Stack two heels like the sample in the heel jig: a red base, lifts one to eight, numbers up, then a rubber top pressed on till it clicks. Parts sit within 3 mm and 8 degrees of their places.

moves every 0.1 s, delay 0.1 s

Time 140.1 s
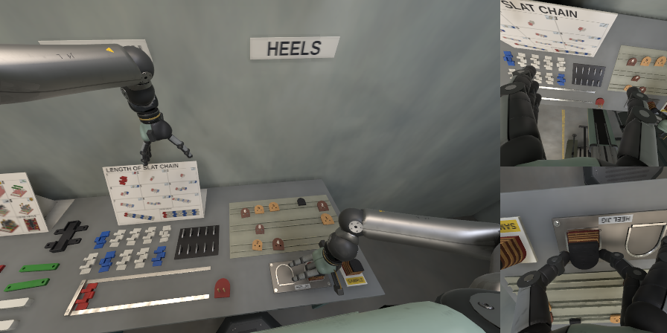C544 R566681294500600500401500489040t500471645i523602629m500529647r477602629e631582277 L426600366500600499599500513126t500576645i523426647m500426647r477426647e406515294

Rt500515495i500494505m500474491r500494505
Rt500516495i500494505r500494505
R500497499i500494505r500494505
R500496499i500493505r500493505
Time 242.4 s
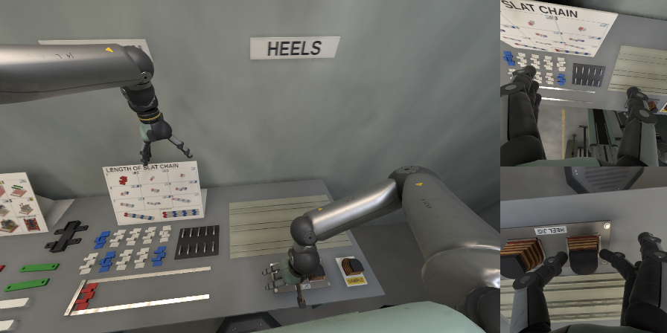C544 R536681288499600503401500489047t500467644i523582643m500531647r477587642e599579312 L426600365500600499599500513126t500576645i523426647m500426647r477426647e406515294

R499493503499500500500i500513491r500512491
R499490505498500500500i500511492
R499489507498500499500i500508494r500506495
R499492505r500504496
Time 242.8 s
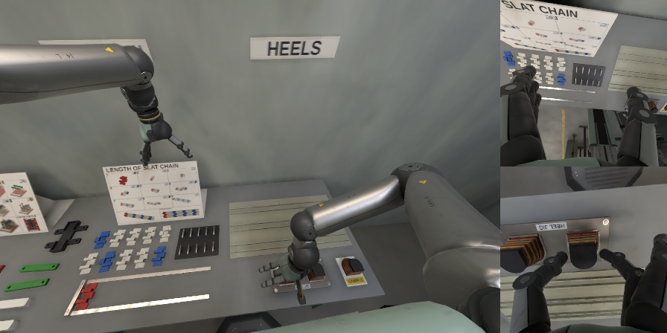C544 R536678290499600501401500489047t500467644i523599633m500531647r477599632e600577312 L426600365500600499599500513126t500576645i523426647m500426647r477426647e406515294

hold
R500498499
R500499499i500501499
Rr500502498
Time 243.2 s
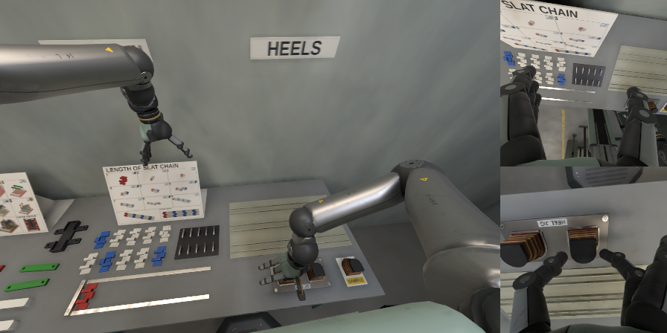C544 R536676291500600501401500489047t500467644i523602630m500531647r477599632e600575313 L426600365500600499599500513126t500576645i523426647m500426647r477426647e406515294

Rt500503501m500496500r500504496
Rt500506501m500493500r500504496
Rt500510501m500490500
Rt500511500m500490500
Rt500505499i500499501m500493499r500504497
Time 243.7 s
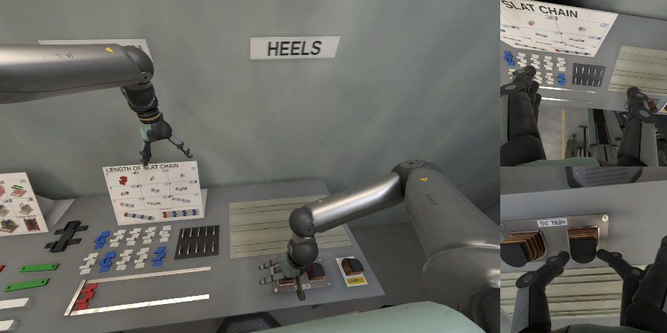C544 R536677291500600501401500489037t500471645i523602629m500526647r477598633e599575313 L426600365500600499599500513126t500576645i523426647m500426647r477426647e406515294

Rt500502500i500501500m500499500r500504496
Rt500503500m500498500r500504496
Rt500505499i500499501m500493498r500502498
Rt500511496i500496503m500484494r500496504
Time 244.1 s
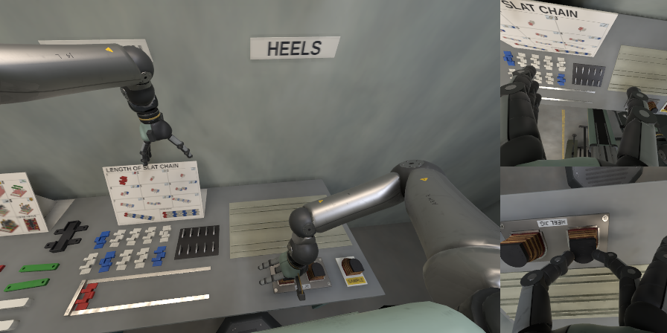C544 R536677291500600501401500489025t500477645i523603629m500520647r477601630e599575313 L426599365500600499599500513126t500576645i523426647m500426647r477426647e406515294

Rt500501500i500500499m500499500r500501499
R500501499t500499501i500502498m500505502r500501499
R500503499i500504496
R500506499
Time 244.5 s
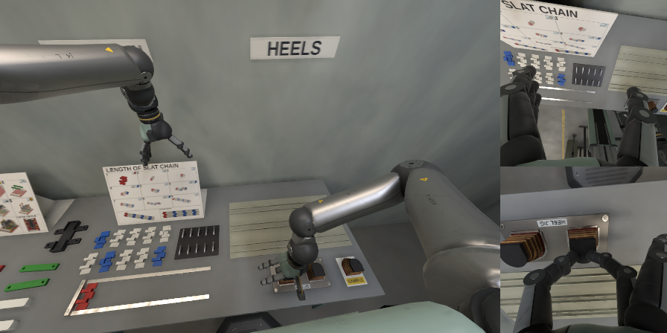C544 R536677291500600501401500489014t500482644i523598633m500514645r477601630e599576313 L426600365500600499599500513126t500576645i523426647m500426647r477426647e406515294

R500507499i500504496
R500509499i500504496
R501511499i500504496
R501512500m500501501
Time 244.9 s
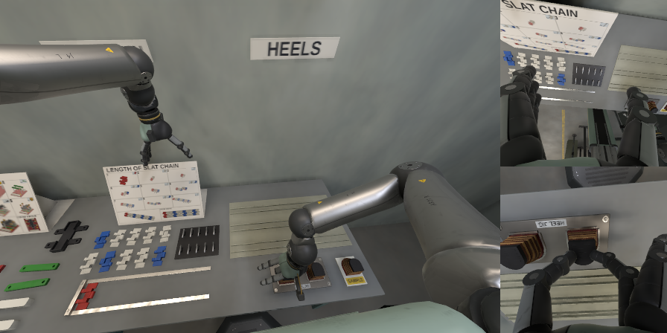C544 R536678292500600501401500489019t500480644i523598633m500517645r477602629e599577313 L426600366500600499599500513126t500576645i523426647m500426647r477426647e406515294

Rt500505499i500503497m500493499r500498502
R501510500t500511497i500500499m500485495r500494505
R501505500t500515495i500497502m500478492
R499500499i500495504r500494505
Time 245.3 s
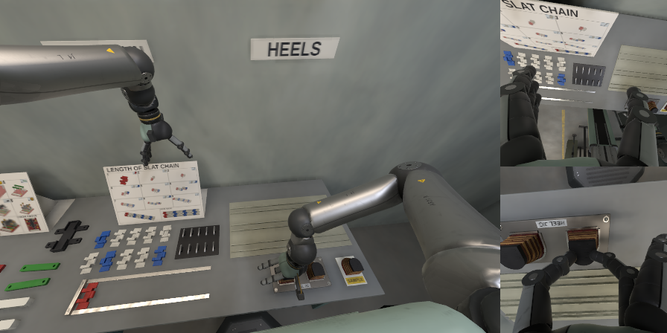C544 R537679292501600501401501489014t500482643i523597634m500513644r477601631e599577314 L426600366500600499599500513126t500576645i523426647m500426647r477426647e407515295

R498494498t500494503i500509492m500513505r500504496
R499492498500500501500r500506495e502492501
Ri500510491
Ri500507494
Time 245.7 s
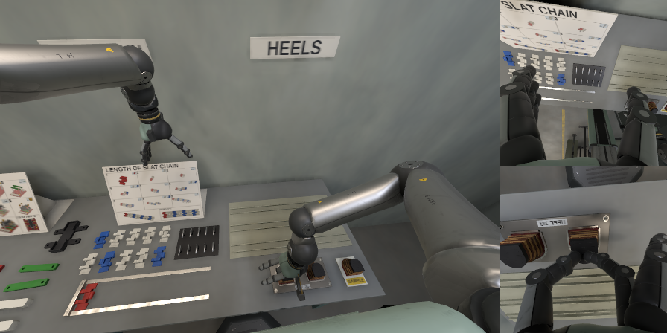C544 R536677291500600500401500489009t500485643i523597634m500511644r477600631e599575313 L426600365500600499599500513126t500576645i523426647m500426647r477426647e406515294

Ri500503498
Ri500503497
Rt500496500m500504500
Rt500493500m500507500 L500499498
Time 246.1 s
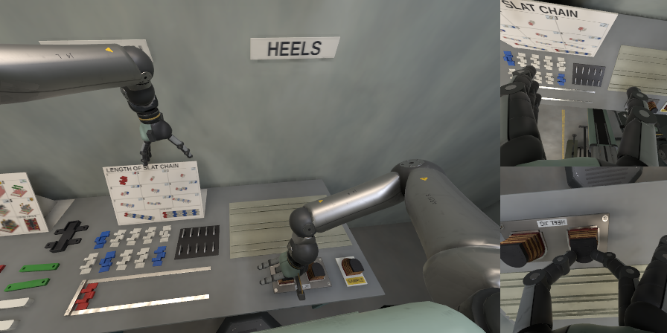C544 R536677291500600500401500489020t500480645i523601630m500518646r477603629e599575313 L426600365500600499599500513126t500576645i523426647m500426647r477426647e406515294

Rt500490500m500510500
Rt500489500m500511500
Rt500490500m500509500
hold
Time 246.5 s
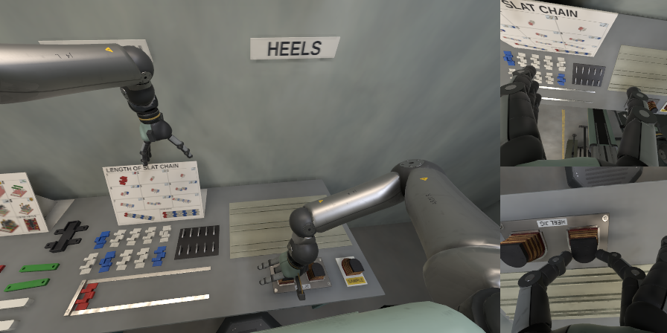C544 R536677291500600500401500489037t500472645i523602629m500527646r477603629e599575313 L426599365500600499599500513126t500576645i523426647m500426647r477426647e406515294

hold
hold
R500501498
R500505497
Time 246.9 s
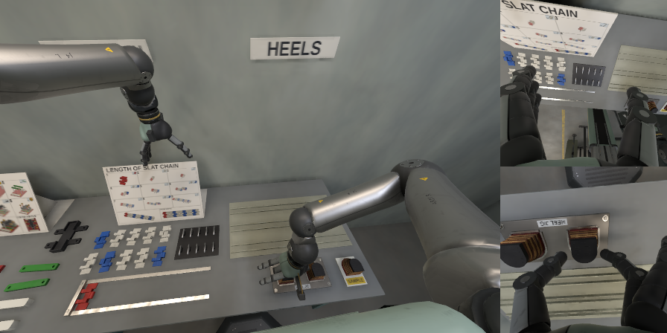C544 R536677291500600500401500489049t500466645i523602629m500532646r477603629e599575313 L426599365500600499599500513126t500576645i523426647m500426647r477426647e406515294

R500508496
R500508497
R500507497
hold
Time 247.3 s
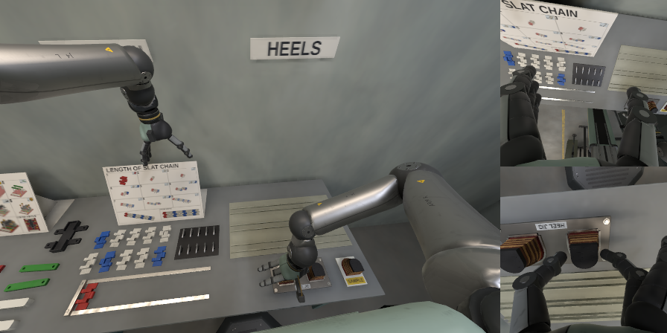C544 R536680290500600500401500489049t500466645i523602629m500532646r477603629e599577313 L426599365500600499599500513126t500576645i523426647m500426647r477426647e406515294

hold
hold
Rt500503500m500497500
Rt500505500m500495500
hold
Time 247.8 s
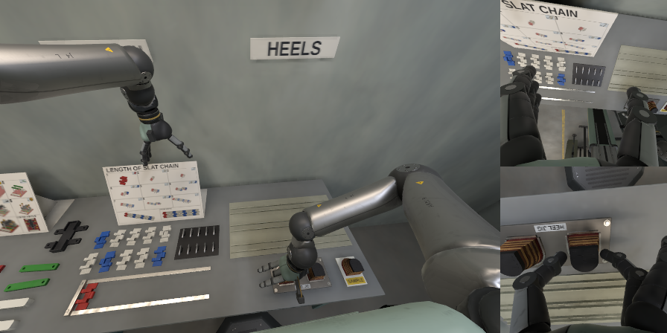C544 R536681290500600500401500489047t500466645i523602629m500531646r477603629e599578312 L426599365500600499599500513126t500576645i523426647m500426647r477426647e406515294

Rt500505500m500495500
Rt500505500m500501500
Rt500505500m500501500
Rt500503499m500495499r500499501
Rt500508498i500496504m500483496r500495504
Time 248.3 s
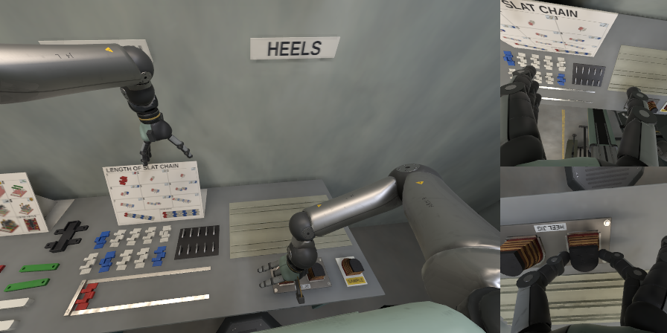C544 R536681290500600500401500489040t500471645i523602629m500530647r477603629e599578312 L426600365500600499599500513126t500576645i523426647m500426647r477426647e406515294

Rt500513496i500494505m500475492r500494505
Rt500515495i500494505m500474491r500494505
Rt500517495i500494505r500494505
R500498499i500494505r500494505
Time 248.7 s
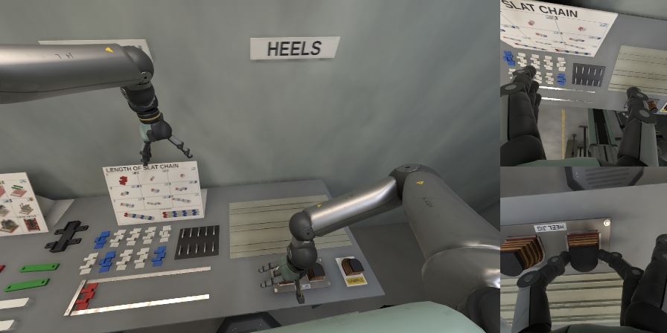C544 R536681290500600500401500489036t500472645i523597634m500526646r477598633e599578312 L426600365500600499599500513126t500576645i523426647m500426647r477426647e406515294

R499496499i500493505r500493505
R499496499i500494504r500493505
R500497499
Ri500495503r500495503
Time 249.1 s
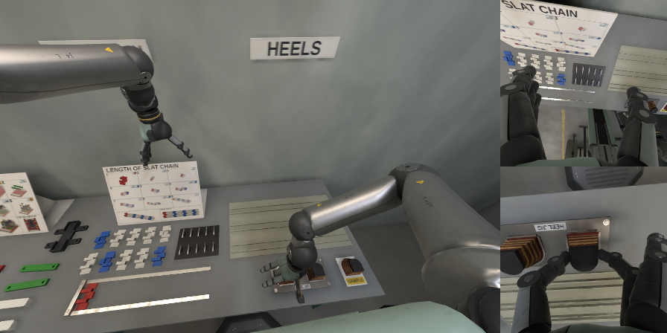C544 R536680290500600500401500489036t500472645i523590639m500526646r477590639e599578313 L426600365500600499599500513126t500576645i523426647m500426647r477426647e406515294

hold
Ri500495503
Ri500496502r500498501
Rr500497501
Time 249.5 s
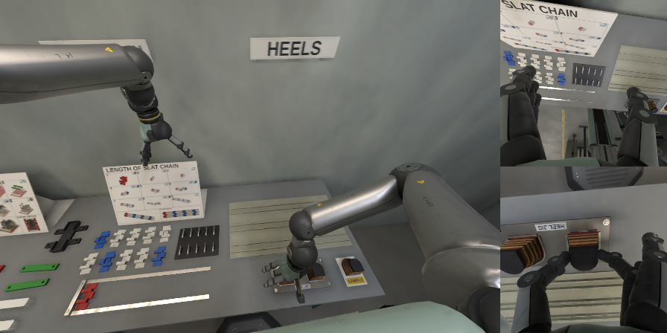C544 R536680290500600500401500489036t500472645i523586642m500526646r477585642e599577313 L426599365500600499599500513126t500576645i523426647m500426647r477426647e406515294

hold
R500500500i500497501r500497501
R500502501r500496502
R500502500
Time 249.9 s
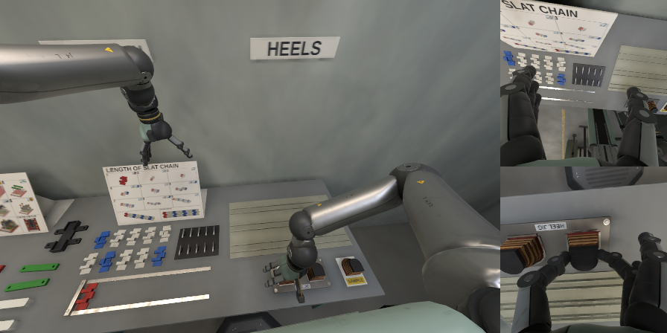C544 R536680290500600500401500489036t500472645i523581644m500526646r477582643e599578313 L426600365500600499599500513126t500576645i523426647m500426647r477426647e406515294

R500502500i500497501r500496502
hold
hold
R500500500
R501499499500501500500
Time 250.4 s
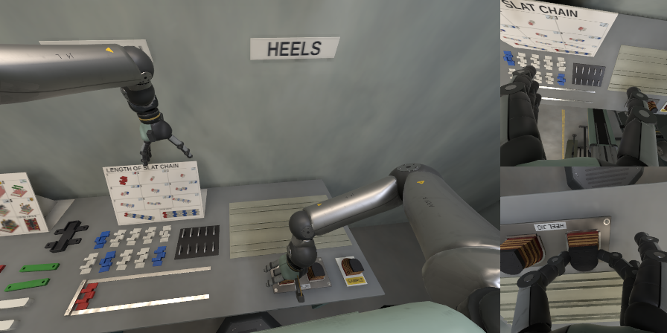C544 R536680291500600500401500489036t500472645i523578645m500526646r477578645e599578313 L426600365500600499599500513126t500576645i523426647m500426647r477426647e406515294

R500499500
R500498500
hold
R500499499501500501500
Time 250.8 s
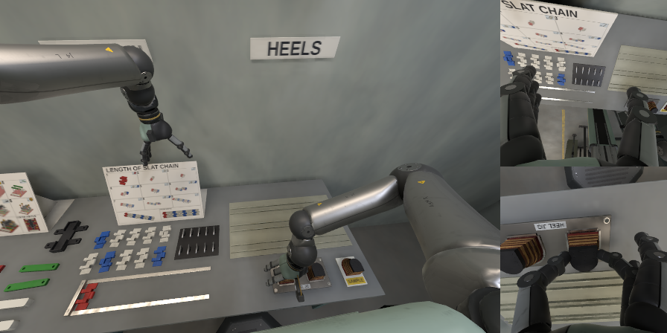C544 R536680291500600500401500490036t500472645i523578645m500526646r477578645e600577312 L426600365500600499599500513126t500576645i523426647m500426647r477426647e406515294

hold
R500500498501499500500
R500501498502499500500
R500501497503500500500
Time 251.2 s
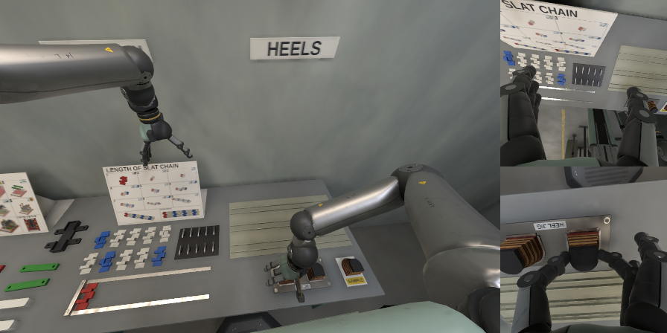C544 R536681291499600501401499489036t500472645i523578645m500526646r477578645e600578312 L426599365500600499599500513126t500576645i523426647m500426647r477426647e406515294

R500501497504501500500
R500501497504500501500
R500500498503500501500
hold
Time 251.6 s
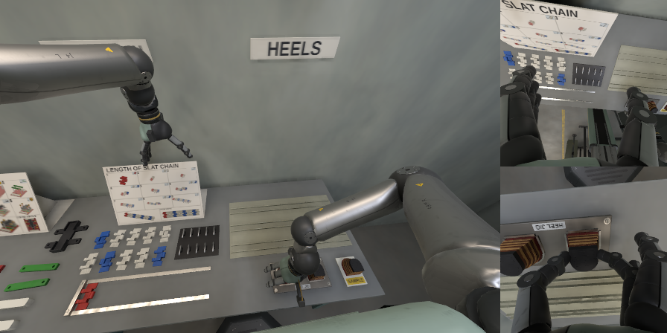C544 R536681290498600507401499489036t500472645i523578645m500526646r477578645e600579312 L426600365500600499599500513126t500576645i523426647m500426647r477426647e406515294

hold
Rt500513497m500481495
Rt500504499m500493499
Rt500499500m500501500
hold
Rt500499500
Rt500499500m500500499
Rt500497500m500502500
Rt500492500i500508496m500507500r500508496
Rt500489500i500514492m500511501r500514492
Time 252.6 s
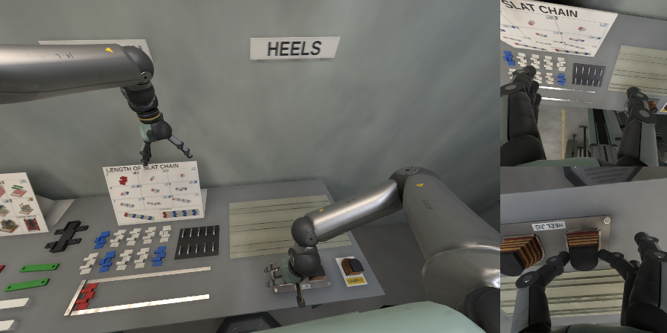C544 R536681290498600507401499490041t500470645i523578645m500529646r477578645e600579311 L426600365500600499599500513126t500576645i523426647m500426647r477426647e406515294

Rt500488500i500514492m500512500r500519488
Rt500490500i500513492m500509500r500515490
Rt500494500i500510493r500511492
Ri500509494r500507494
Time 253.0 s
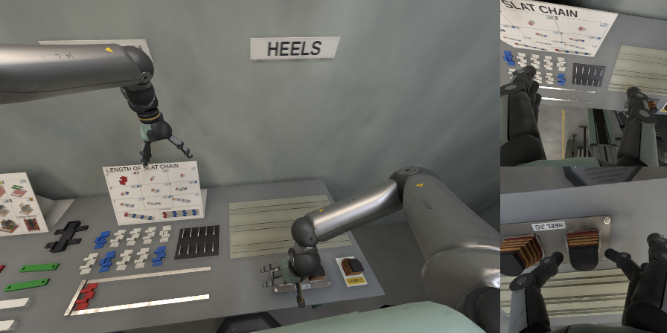C544 R536681290498600507401499490064t500459645i523592637m500541646r477595635e600580311 L426600365500600499599500513126t500576645i523426647m500426647r477426647e406515294

Ri500507495r500505496
hold
hold
Ri500501499
hold
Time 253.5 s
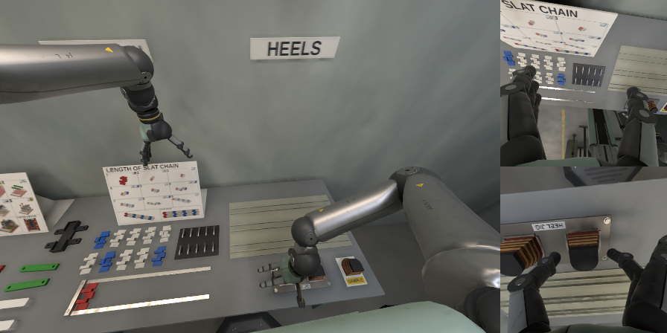C544 R536681290498600507401499490069t500456645i523601631m500543646r477603629e600580311 L426600365500600499599500513126t500576645i523426647m500426647r477426647e406515294

R500498499
R500492499
R500485501
R499478508
R498474517
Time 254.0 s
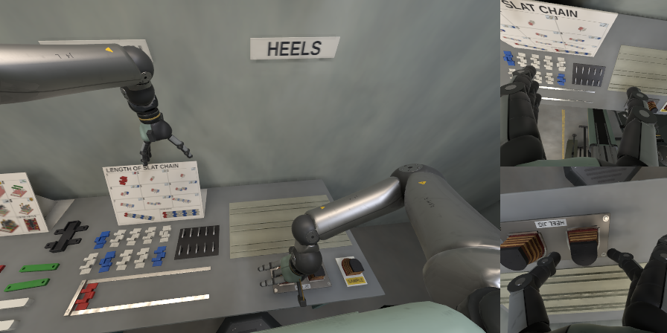C544 R536677291498600507401499490069t500456645i523601631m500543646r477603629e600578312 L426600365500600499599500513126t500576645i523426647m500426647r477426647e406515294

R496477529e501474506
R495482539
R494484545
R495485545
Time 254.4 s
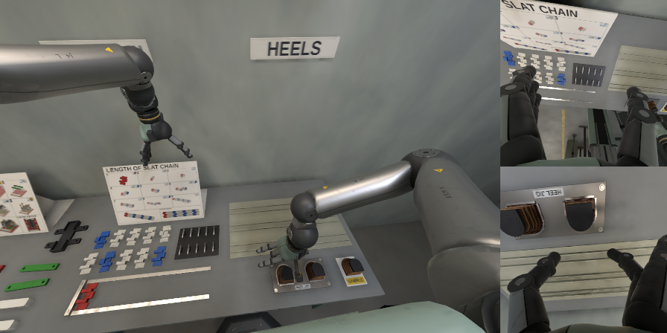C544 R535668305498600507401499490069t500456645i523601631m500543646r477603629e601568314 L426599365500600499599500513126t500576645i523426647m500426647r477426647e406515294

R495485545
R495487541
R496490530
R497493518
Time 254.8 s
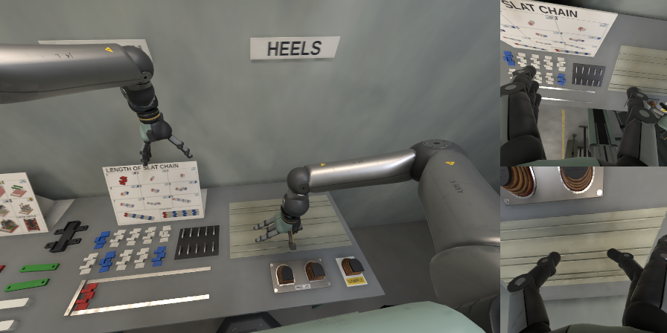C544 R533662323498600507401499490069t500456645i523601631m500543646r477603629e601562315 L426599365500600499599500513126t500576645i523426647m500426647r477426647e406515294

R498496508
hold
hold
hold
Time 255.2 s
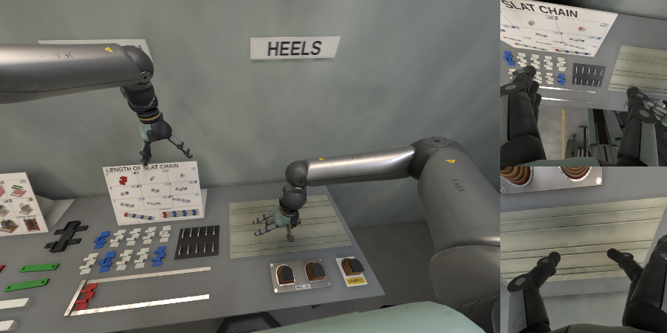C544 R532661327498600507401499490069t500456645i523601631m500543646r477603629e600561315 L426599365500600499599500513126t500576645i523426647m500426647r477426647e406515294

R500499499
hold
hold
hold
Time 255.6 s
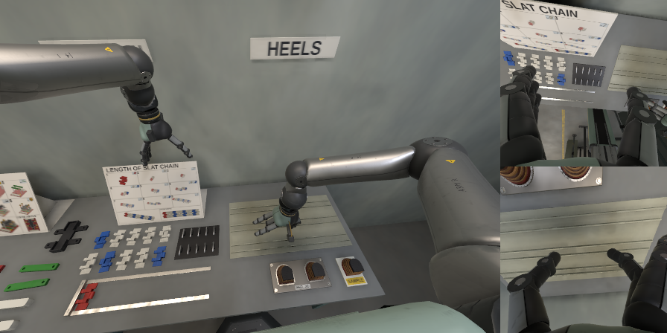C544 R532661327498600507401499490069t500456645i523601631m500543646r477603629e600561315 L426599365500600499599500513126t500576645i523426647m500426647r477426647e406515294

hold
hold
hold
hold
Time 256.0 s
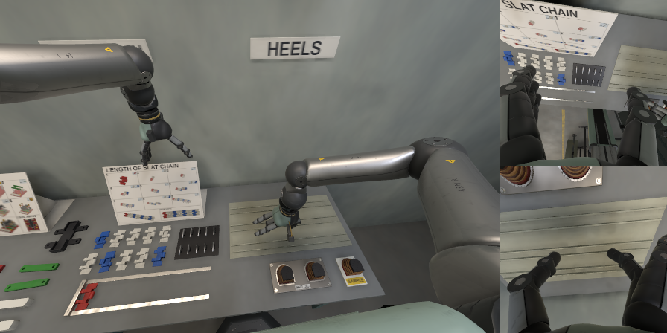C544 R532661327498600507401499490069t500456645i523601631m500543646r477603629e600561315 L426599365500600499599500513126t500576645i523426647m500426647r477426647e406515294

done
